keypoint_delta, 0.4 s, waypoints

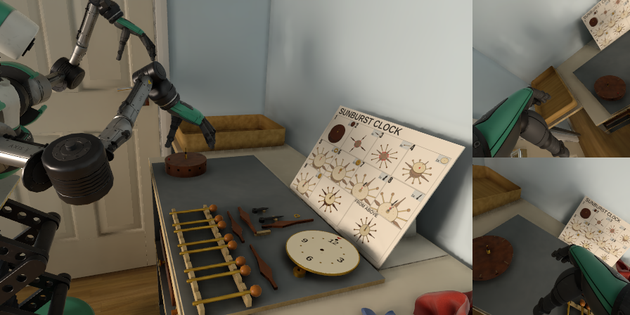R -125 288 898, -6 99 15, 95 1 32, 96, tips 15 -12 123, 21 106 124, 4 106 125, -13 107 122, -28 104 102. L -361 83 1253, 0 100 0, -95 0 -31, 96, tips 15 12 123, 21 -106 124, 4 -106 125, -13 -107 122, -28 -104 102. Base. Camera 457, 1 34 94, 100 -3 0

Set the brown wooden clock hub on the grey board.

R500500498500499501500499501t500500500i500500500m500500500r500500500l500500500 L500499498499500500499500500 B514565492
